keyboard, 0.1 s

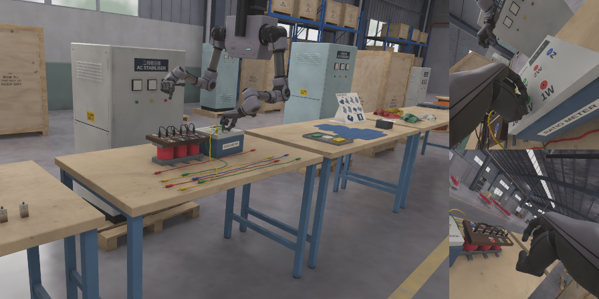R -309 268 2132, 4 80 -60, -3 -60 -80, 10, tips 16 29 109, 22 64 109, 5 44 74, -11 40 66, -27 37 59. L 25 411 1964, -37 92 -12, 77 23 -60, 0, tips 12 -42 107, 21 -47 108, 5 -44 64, -12 -42 57, -28 -40 52. Base. Camera 552, 2 26 97, 100 -7 0

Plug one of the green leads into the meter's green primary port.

R> x1 L> little 0 1 1
